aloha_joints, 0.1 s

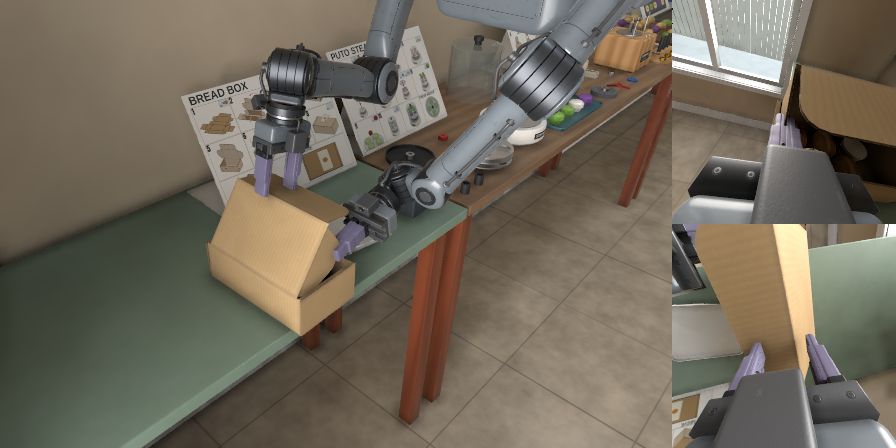R joints 25 -9 -8 88 -29 -104 -54, 574 -98 1008, 20 0 -98, 98 4 20, 60. L joints 70 5 -144 82 36 -85 111, 556 44 924, 96 8 -27, 9 -100 2, 2. Torso joints 543. Camera 1133 603 1520, -59 -58 -56, -70 71 1
[1.221, 0.085, -2.516, 1.439, 0.634, -1.480, 1.938, 0.02, 0.436, -0.157, -0.135, 1.533, -0.513, -1.816, -0.943, 0.64, 0.543]

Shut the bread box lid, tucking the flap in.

[1.223, 0.085, -2.520, 1.439, 0.638, -1.477, 1.942, 0.20, 0.435, -0.155, -0.137, 1.534, -0.513, -1.812, -0.941, 0.64, 0.543]
